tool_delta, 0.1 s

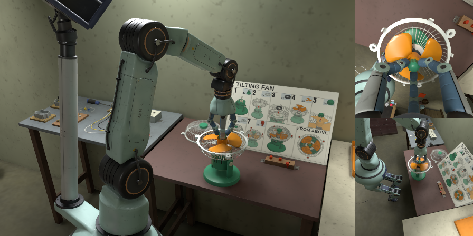R 137 604 1058, 0 100 0, 82 0 -58, 23, tips 0 -19 146, 17 9 146, -17 9 146. Base. Camera 797, -2 45 89, 100 5 0

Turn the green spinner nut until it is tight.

R500500499500500500485t501507497i491497496m505495497 B500500500
